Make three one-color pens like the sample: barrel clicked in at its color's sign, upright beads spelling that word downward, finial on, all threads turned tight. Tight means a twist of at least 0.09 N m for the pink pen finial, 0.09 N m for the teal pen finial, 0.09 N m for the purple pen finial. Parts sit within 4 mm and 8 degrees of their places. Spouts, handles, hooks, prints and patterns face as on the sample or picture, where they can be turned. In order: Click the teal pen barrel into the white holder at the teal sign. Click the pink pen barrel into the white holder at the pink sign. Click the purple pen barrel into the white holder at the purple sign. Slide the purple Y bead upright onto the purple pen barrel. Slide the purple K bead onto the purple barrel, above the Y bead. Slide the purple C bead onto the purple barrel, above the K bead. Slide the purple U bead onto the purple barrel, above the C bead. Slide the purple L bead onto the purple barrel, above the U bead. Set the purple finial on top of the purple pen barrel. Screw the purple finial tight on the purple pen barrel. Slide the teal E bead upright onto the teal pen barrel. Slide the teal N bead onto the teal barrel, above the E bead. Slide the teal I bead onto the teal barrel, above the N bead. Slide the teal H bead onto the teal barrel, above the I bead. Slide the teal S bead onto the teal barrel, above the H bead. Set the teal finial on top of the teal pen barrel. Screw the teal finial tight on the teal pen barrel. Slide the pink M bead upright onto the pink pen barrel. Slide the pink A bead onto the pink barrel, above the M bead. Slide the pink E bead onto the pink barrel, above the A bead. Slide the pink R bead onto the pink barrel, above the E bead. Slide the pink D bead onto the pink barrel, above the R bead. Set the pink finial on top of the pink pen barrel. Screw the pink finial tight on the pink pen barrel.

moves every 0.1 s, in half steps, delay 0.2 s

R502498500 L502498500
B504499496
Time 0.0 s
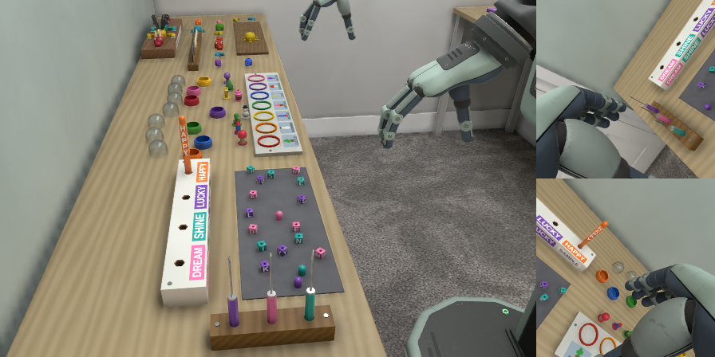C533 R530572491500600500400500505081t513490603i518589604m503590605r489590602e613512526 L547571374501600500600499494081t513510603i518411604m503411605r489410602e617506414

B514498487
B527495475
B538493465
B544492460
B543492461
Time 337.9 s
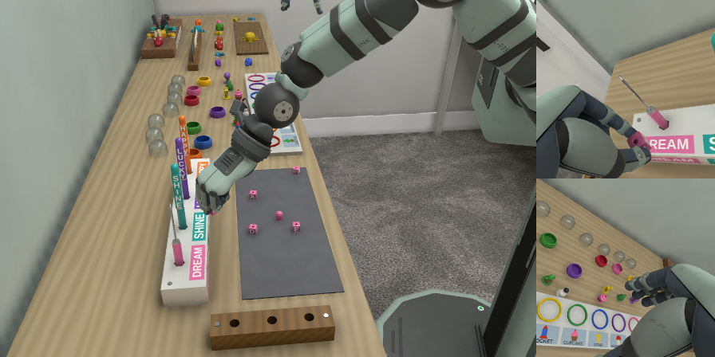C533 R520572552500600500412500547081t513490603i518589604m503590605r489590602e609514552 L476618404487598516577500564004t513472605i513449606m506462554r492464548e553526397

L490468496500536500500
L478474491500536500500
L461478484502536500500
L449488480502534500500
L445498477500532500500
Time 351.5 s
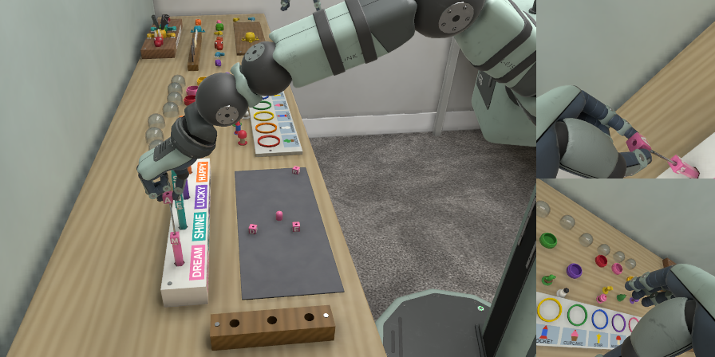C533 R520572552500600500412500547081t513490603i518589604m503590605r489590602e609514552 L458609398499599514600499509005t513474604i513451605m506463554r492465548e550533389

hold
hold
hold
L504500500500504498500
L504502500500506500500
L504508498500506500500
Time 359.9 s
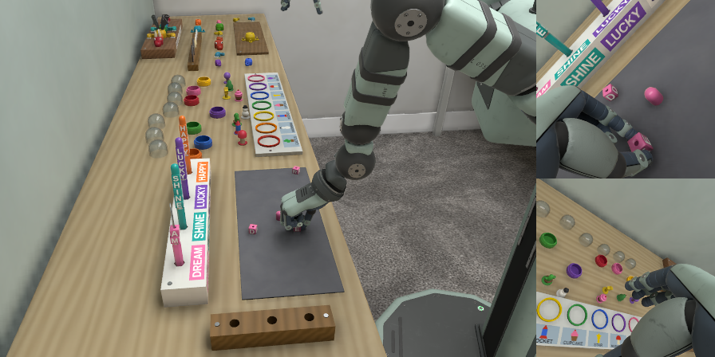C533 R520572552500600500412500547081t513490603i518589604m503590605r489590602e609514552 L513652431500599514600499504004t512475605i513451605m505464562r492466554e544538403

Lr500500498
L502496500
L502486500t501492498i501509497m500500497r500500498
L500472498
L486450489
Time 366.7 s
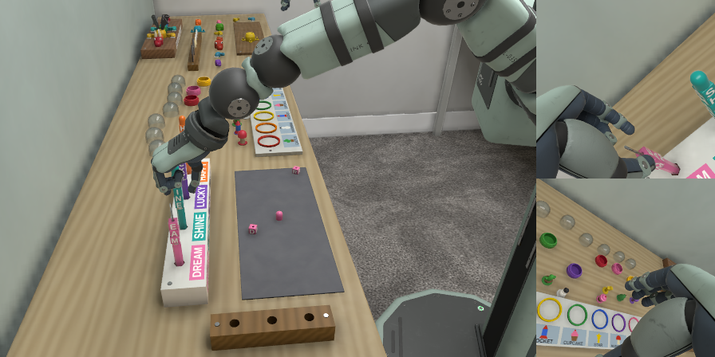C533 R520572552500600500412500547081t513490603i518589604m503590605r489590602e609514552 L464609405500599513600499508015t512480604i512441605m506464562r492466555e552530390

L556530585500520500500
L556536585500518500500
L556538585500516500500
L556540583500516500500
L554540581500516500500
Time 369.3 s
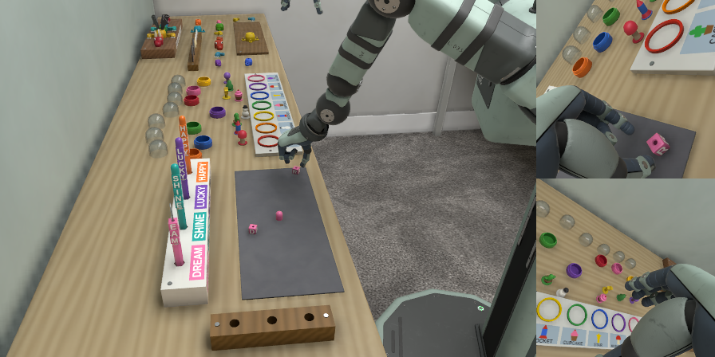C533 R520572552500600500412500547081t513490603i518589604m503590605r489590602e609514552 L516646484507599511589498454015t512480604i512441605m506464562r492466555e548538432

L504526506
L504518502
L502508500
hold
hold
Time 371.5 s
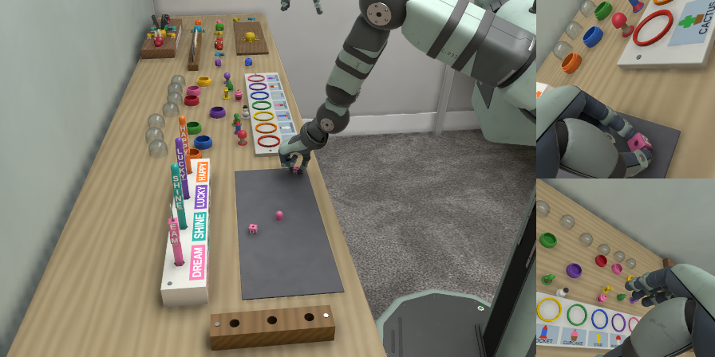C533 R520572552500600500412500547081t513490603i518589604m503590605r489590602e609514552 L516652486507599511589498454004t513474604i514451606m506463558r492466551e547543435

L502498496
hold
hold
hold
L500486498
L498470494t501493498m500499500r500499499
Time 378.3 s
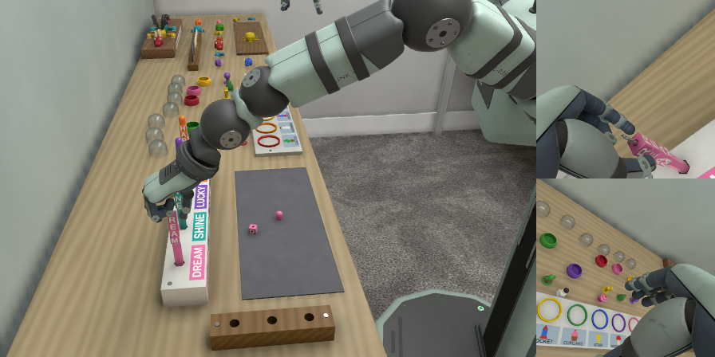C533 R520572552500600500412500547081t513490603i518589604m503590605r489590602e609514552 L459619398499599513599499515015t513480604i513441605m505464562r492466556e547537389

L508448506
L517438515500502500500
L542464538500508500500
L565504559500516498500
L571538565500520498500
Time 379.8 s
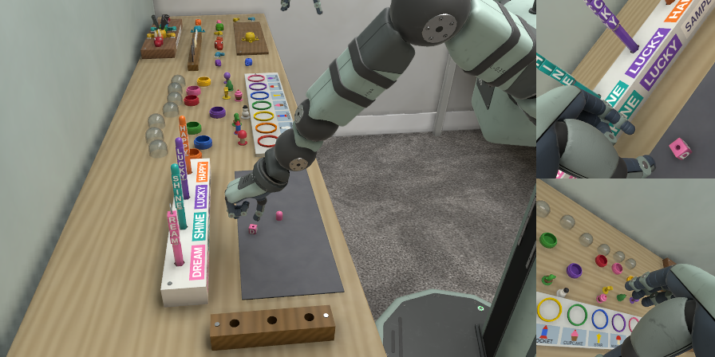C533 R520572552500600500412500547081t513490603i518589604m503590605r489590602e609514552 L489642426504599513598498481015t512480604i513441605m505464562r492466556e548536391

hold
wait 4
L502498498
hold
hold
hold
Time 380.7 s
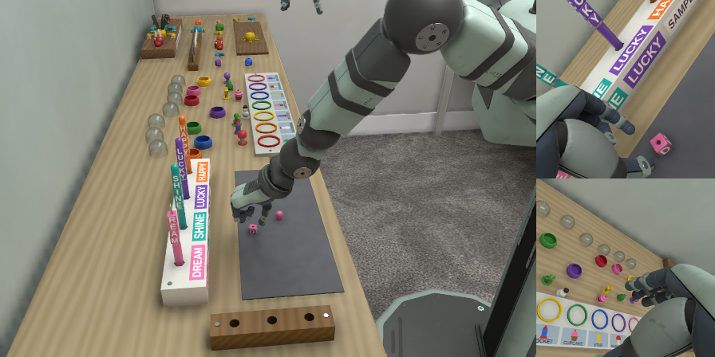C533 R520572552500600500412500547081t513490603i518589604m503590605r489590602e609514552 L491645427504599513598498479015t512480604i513441605m505464562r492466556e546539391

L502504504
L502512508
L502524510500502500500
L501530512
L502528510
L502518506
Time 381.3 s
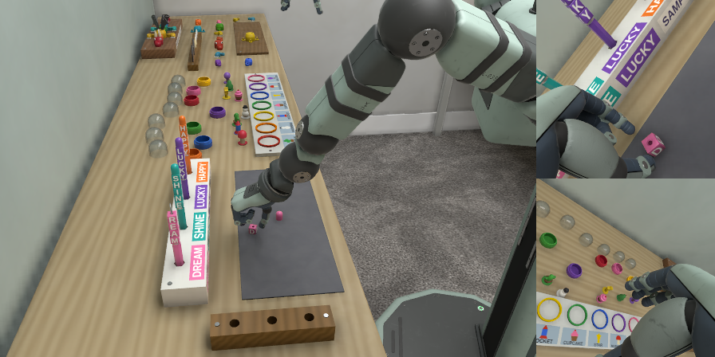C533 R520572552500600500412500547081t513490603i518589604m503590605r489590602e609514552 L491648429505599513598498478015t512480604i513441605m505464562r492466556e545541392

L502508502
hold
hold
Lt500499500i500501500
Lt500496500i500505500
hold
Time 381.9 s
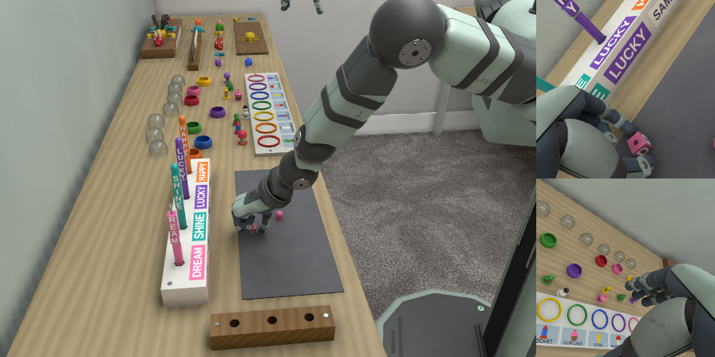C533 R520572552500600500412500547081t513490603i518589604m503590605r489590602e609514552 L491652430505599513597498478015t512480604i513441605m505464562r492466556e543544394

Lt500496500i500505500
Lt500496500i500505500
Li500505500
Lt500497500i500505500
Lt500496500i501506500
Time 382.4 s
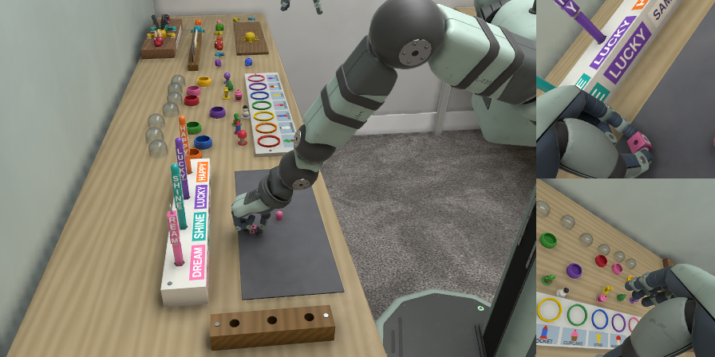C533 R520572552500600500412500547081t513490603i518589604m503590605r489590602e609514552 L491652430505599513597498478007t513475604i513447606m505464562r492466556e543544394

Lt500498499i500503499
Lt501494498i501506497m500500498r500500498
Lt501493498i501507497m501500497
Lt501492498i501507498r500500497
Lm500500497
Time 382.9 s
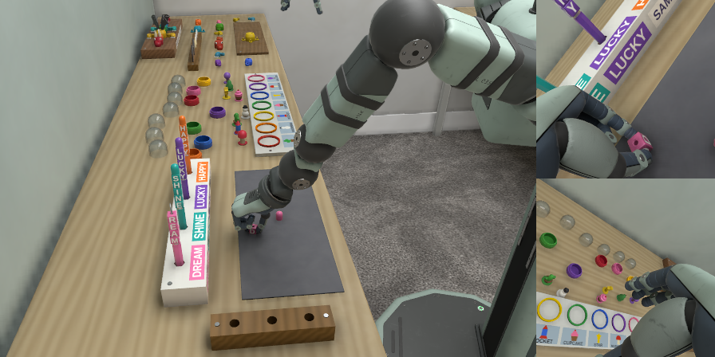C533 R520572552500600500412500547081t513490603i518589604m503590605r489590602e609514552 L491652430505599513597498478005t513474604i513451605m505463562r492466555e543544394

Lm500500497r500500498
Lr500500498
L502496500
L502486500m500500497r500500498
L500472498
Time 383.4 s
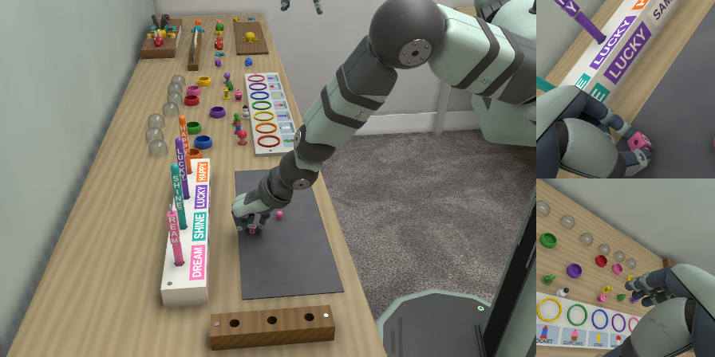C533 R520572552500600500412500547081t513490603i518589604m503590605r489590602e609514552 L491652430505599513597498478004t513474604i513450605m505463557r492466551e543544394

L492448492498496500500
L485428481498492500500m500499499r500499498
L473414469500488500500
L464412458500484500500
L456412454500480500500
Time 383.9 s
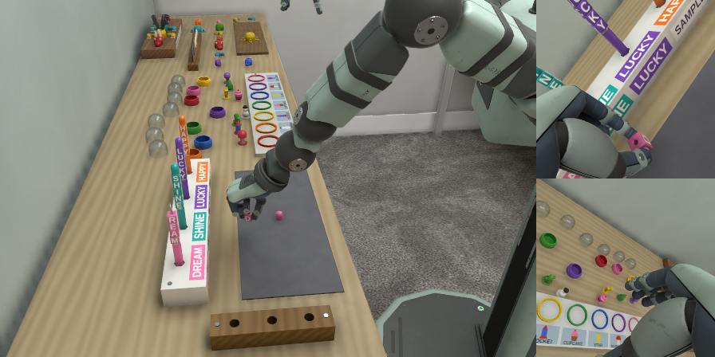C533 R520572552500600500412500547081t513490603i518589604m503590605r489590602e609514552 L488640427504599512598498481004t513474604i513450605m506463554r492465549e546537393

L456412452500480500500
L456412452500480500500
L454414452500480500500
L450424446500480500500
L445440439498480500500
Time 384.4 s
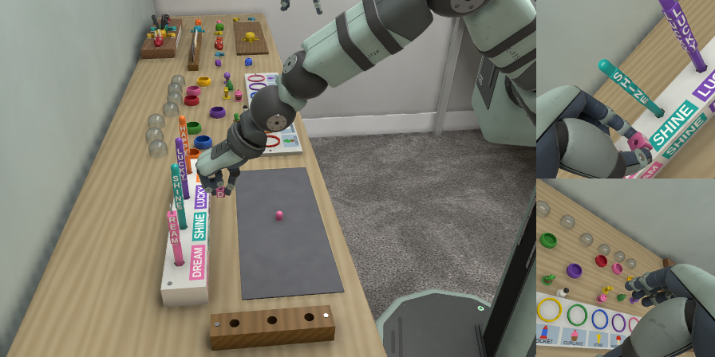C533 R520572552500600500412500547081t513490603i518589604m503590605r489590602e609514552 L476618415502599513600498499005t513474604i513450605m506462554r492465548e554527390

L441468437498480500500
L443492439500484502500
L458502452500488502500
L475502469
L491500488500496500500
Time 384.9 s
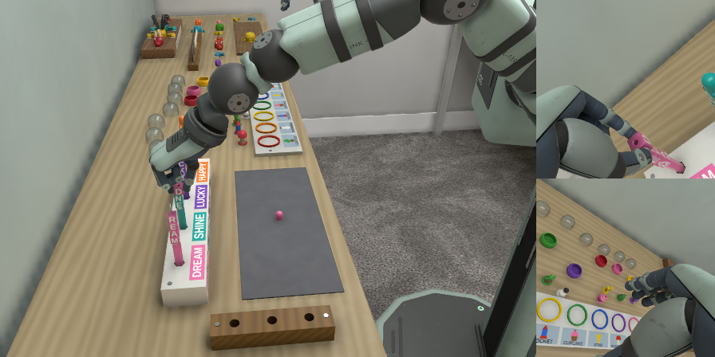C533 R520572552500600500412500547081t513490603i518589604m503590605r489590602e609514552 L461608400500599513599498515005t513474604i513450605m506462554r492465548e552530390

hold
hold
hold
hold
hold
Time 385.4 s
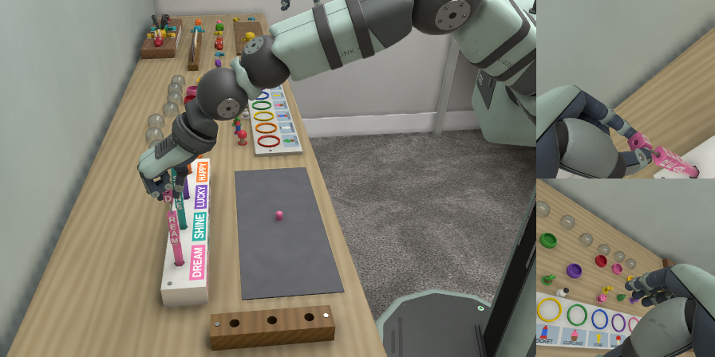C533 R520572552500600500412500547081t513490603i518589604m503590605r489590602e609514552 L459608398500599513598498518005t513474604i513450605m506462554r492465548e550532390

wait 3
L504502500500498500500
L506508500500496500500
L506514502
L504518502
L502520500
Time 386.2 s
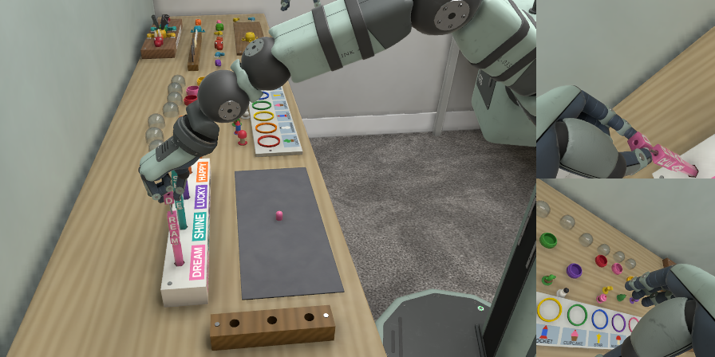C533 R520572552500600500412500547081t513490603i518589604m503590605r489590602e609514552 L459610398499599513598498519005t513474604i513450605m506462554r492465548e550533390

L502522500
L504518500
L502510500t500494499i501506499
Lt500498500i500502500
Lt500501500i500499500
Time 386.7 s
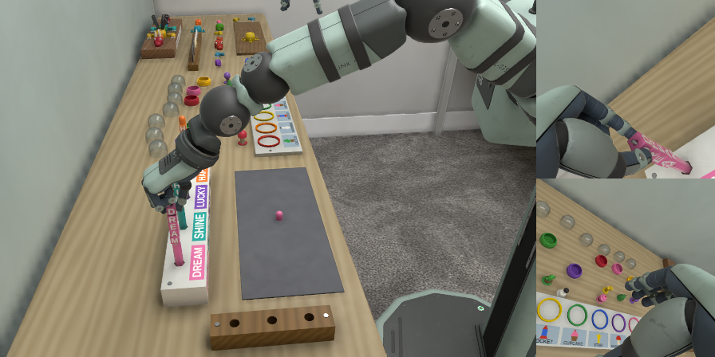C533 R520572552500600500412500547081t513490603i518589604m503590605r489590602e609514552 L459615398500599513598498519005t513474604i513450605m506462554r492465548e549535390

hold
Lt500501499i500499499
Lt500501500i500499500
Lt500503500i499497500
Lt500506500i499492500m500500502r500501502
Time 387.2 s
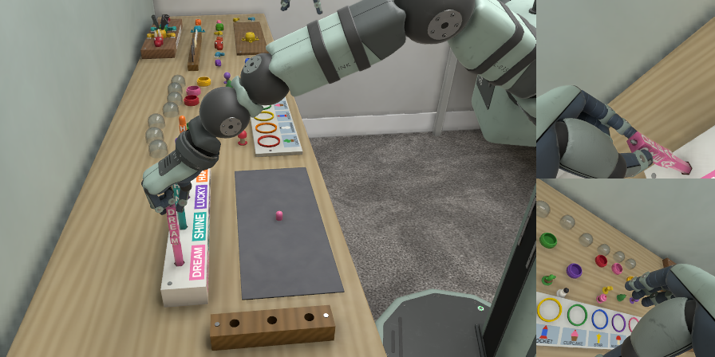C533 R520572552500600500412500547081t513490603i518589604m503590605r489590602e609514552 L459615398500599513598498519007t513475604i513449605m506462554r492465548e548535390

Lm500499503r500501504
Lt500503500i500495500m500501505r500501505
Lm500500503r500500505
hold
Lm500500502r500500502
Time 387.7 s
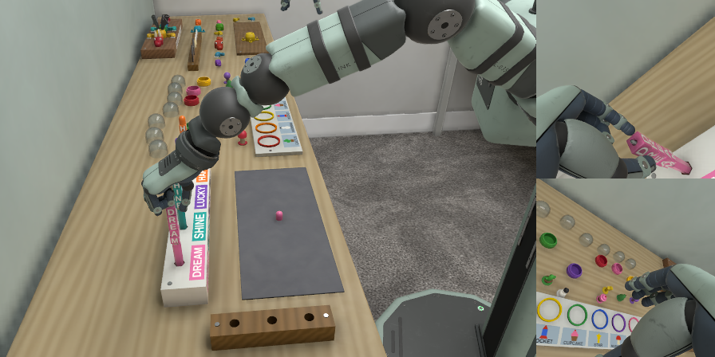C533 R520572552500600500412500547081t513490603i518589604m503590605r489590602e609514552 L459615398499599513598498519016t512481604i512441606m506463558r492466552e548535390

hold
L504498500
Lm500500502
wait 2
Lt500503501i500496501
Lt500512502i499486501
Lt500522501i500476500
Lt500525498i500475497m500501501
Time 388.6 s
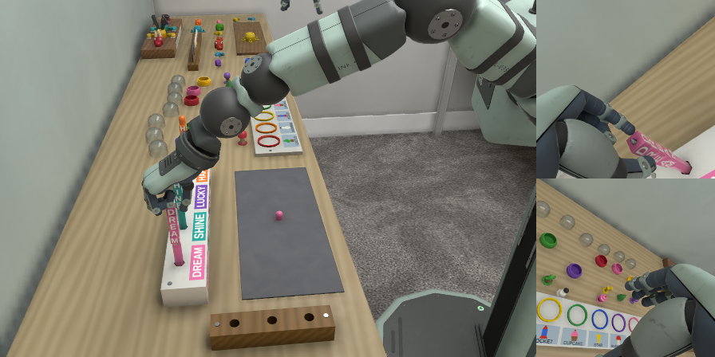C533 R520572552500600500412500547081t513490603i518589604m503590605r489590602e609514552 L459615398499599513598498519017t512481604i513440606m506463562r492466555e548535390

Lt501519497i501483497
hold
Lt500505499
hold
hold
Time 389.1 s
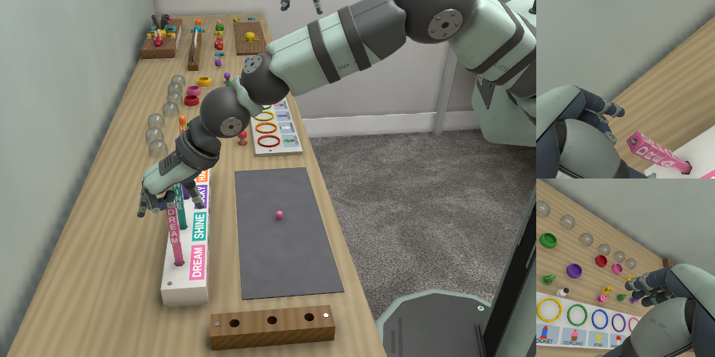C533 R520572552500600500412500547081t513490603i518589604m503590605r489590602e609514552 L459615398499599513598498519058t513509604i513413604m506464563r492466555e548535390

L502486500t500498501i500502501
L506474502t500495501i500505501
L519464515498502502500t500492501i500508500
L537466532496506502500t500490497i500510495
L556490551494510500500t500490493i500510490
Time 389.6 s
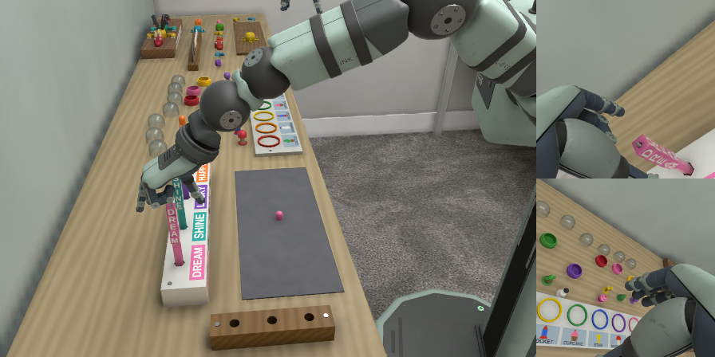C533 R520572552500600500412500547081t513490603i518589604m503590605r489590602e609514552 L459612398499599513598498519056t513508604i513415605m506464563r492466555e549534390

L569522563494514500500i500510487
L571544565494514500500t501498495i500509491
L569556563494512500500i500509495
L565562559494512498500t498505491i501510499
L565568559496512498500t499501488i501505500e483512521
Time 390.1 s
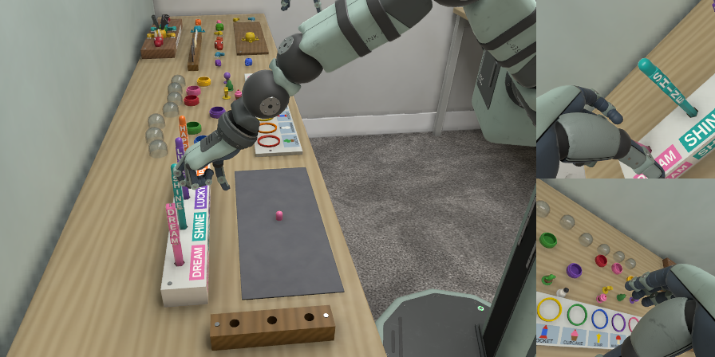C533 R520572552500600500412500547081t513490603i518589604m503590605r489590602e609514552 L475615412500600508600500509031t514491607i513432592m506464563r492466555e555525393

L561568557496512500500t499495491i500505500
L563568557496512500500t500492494i500502500
L563568557494512500500t500490497i500502500
L561568557494510500500t501492499
L558564553496510500500t500499499i501504499m500500498
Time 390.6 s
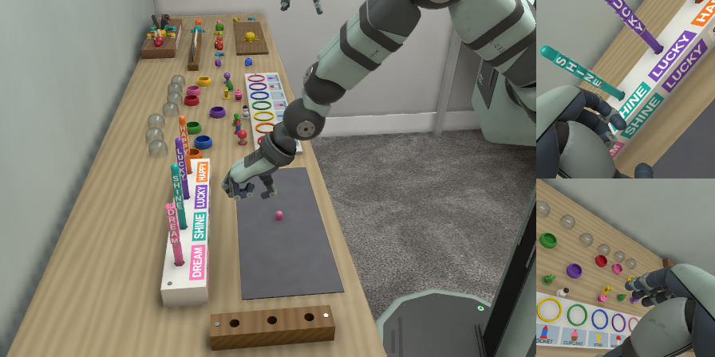C533 R520572552500600500412500547081t513490603i518589604m503590605r489590602e609514552 L492633427501600503600499499024t513489591i514440592m506464563r492466555e551527400

L552554546496510500500t500503500i500501500m499500500
L539540532t500499499
L525524521498504500500t501496500
L512510509i500499500
Lt500499500i500500499
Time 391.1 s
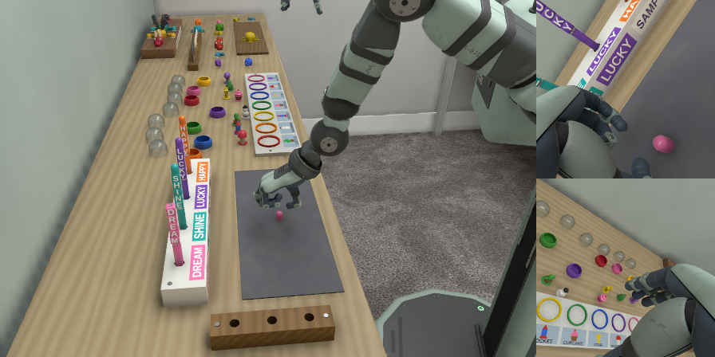C533 R520572552500600500412500547081t513490603i518589604m503590605r489590602e609514552 L504647438501600499600499491019t513485591i514442591m505464563r492466555e546534413

L502500498t500498500i500499500
hold
hold
L500504502
L500512504502500500500
L500524506
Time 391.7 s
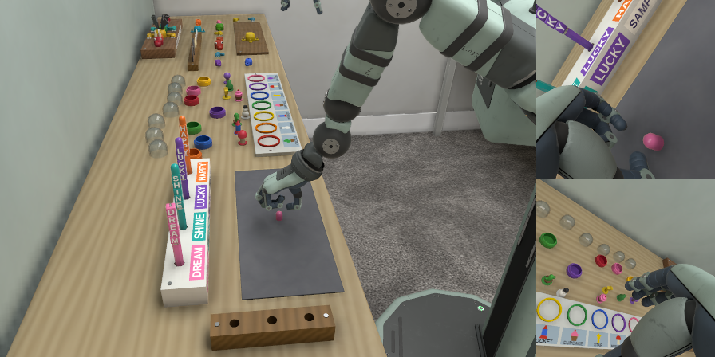C533 R520572552500600500412500547081t513490603i518589604m503590605r489590602e609514552 L505648439501600499600499490015t514480591i514441591m505464563r492466555e545535414

L500530504
L502528504500502500500
L502518502
L502508500
hold
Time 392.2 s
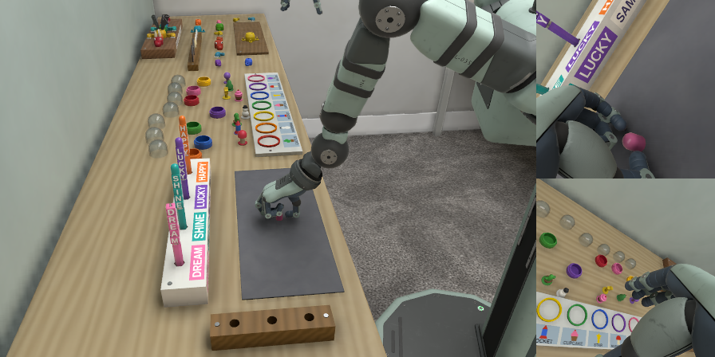C533 R520572552500600500412500547081t513490603i518589604m503590605r489590602e609514552 L505655440502600499599498489015t514480591i514441591m505464563r492466555e543540416

hold
Lt500499500i500502500
Lt500495500i500505500
hold
Li501505500
Li501505500
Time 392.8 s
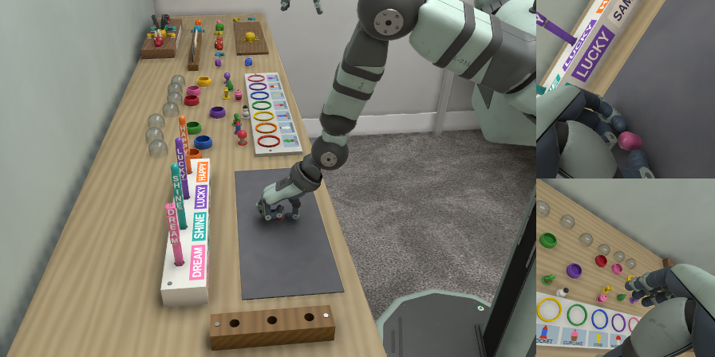C533 R520572552500600500412500547081t513490603i518589604m503590605r489590602e609514552 L505655440502600499599498489012t514478591i514443592m505464563r492466555e542541416

Lt501499500i501505500
Lt500498500i500505500
Lt500497500i500505500
Lt500500499i500501500
Lt500499498i500502498m500500499
